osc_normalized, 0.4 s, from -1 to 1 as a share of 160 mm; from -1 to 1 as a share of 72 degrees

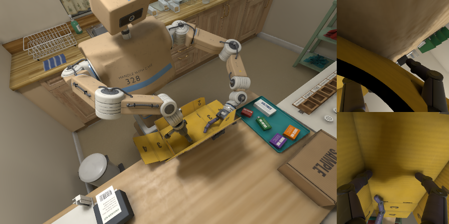R 392 35 868, 0 23 -97, -100 0 0, 92, tips 0 -53 146, 0 56 146. L 479 138 890, 16 -87 -47, 83 -14 54, 67, tips 0 37 146, 0 -47 147. Base. Camera 717 -183 1609, -55 25 -80, 54 83 -12

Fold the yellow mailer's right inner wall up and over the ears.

[0.070, -0.054, 0.000, 0.000, 0.000, 0.000, -0.45, 0.000, -0.016, -0.005, 0.000, -0.008, 0.001, -0.014, 0.015, -0.006, 0.025, 0.023, -0.016, 0.94, 0.000, -0.154, -0.044, 0.000, 0.398, -0.048, 0.000, 0.000, 0.000]
